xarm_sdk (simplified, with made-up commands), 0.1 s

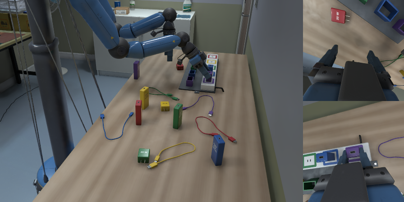R 693 -118 925, 61 -18 -77, -33 -94 -3, 37. L 517 82 958, 0 0 -100, 0 -100 0, 94. Base. Camera 276 -1391 1478, 9 88 -48, 100 -10 0
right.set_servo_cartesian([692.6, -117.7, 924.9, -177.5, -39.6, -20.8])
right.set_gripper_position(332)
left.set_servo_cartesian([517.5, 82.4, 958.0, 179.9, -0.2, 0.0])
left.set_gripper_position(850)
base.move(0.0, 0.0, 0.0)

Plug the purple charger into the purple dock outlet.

right.set_servo_cartesian([692.8, -118.7, 925.5, -177.6, -39.3, -20.7])
right.set_gripper_position(249)
left.set_servo_cartesian([518.6, 82.1, 957.8, 180.0, -0.1, 0.0])
base.move(0.3, 0.0, 0.0)
